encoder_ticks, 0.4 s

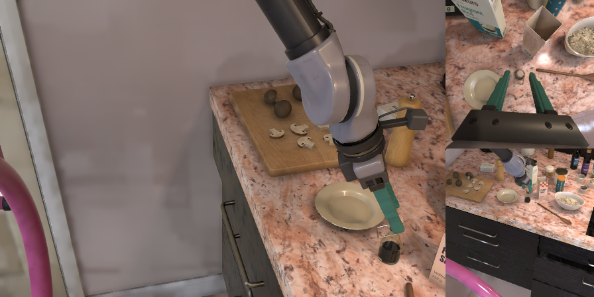R joints 83 59 -22 87 64 20 118, 128 -851 98, -5 -47 -88, -99 12 -2, 42. Camera -487 -574 673, 81 -1 -59, -2 -100 0
2991,2717,1797,3042,2775,2276,3396,42

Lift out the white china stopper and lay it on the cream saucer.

2920,2805,1615,2883,2501,2610,3598,33
